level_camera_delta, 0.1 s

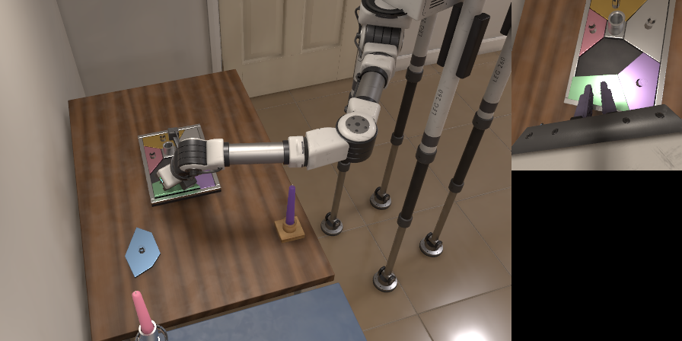R -217 985 899, -34 83 44, 78 0 62, 15. Base. Camera 1030, 0 73 69, 100 0 0

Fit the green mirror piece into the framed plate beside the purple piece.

R500505500500500500485 B500500500
